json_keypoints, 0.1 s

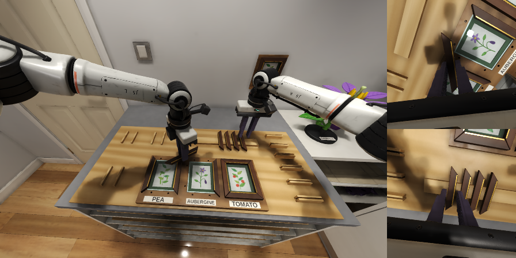R 587 -215 72, -1 0 -100, 1 100 0, 25. L 455 58 76, 0 0 -100, -83 -55 0, 19. Base. Head 3 43. Camera 153 3 500, 73 3 -68, 4 -100 0
{"right": {"points": [587.2, -214.7, 192.2, 586.3, -237.2, 72.2, 586.8, -192.4, 72.2]}, "left": {"points": [455.3, 57.6, 195.6, 439.0, 47.0, 75.6, 471.4, 68.4, 75.6]}, "base": [0.0, 0.0, 0.000], "head": [0.044, 0.751]}

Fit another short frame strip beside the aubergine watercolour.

{"right": {"points": [586.7, -214.0, 191.7, 586.4, -236.9, 71.8, 586.8, -192.1, 71.6]}, "left": {"points": [435.6, 50.8, 195.6, 427.1, 39.8, 75.6, 443.8, 61.9, 75.6]}, "base": [-0.1, 0.0, 0.000]}
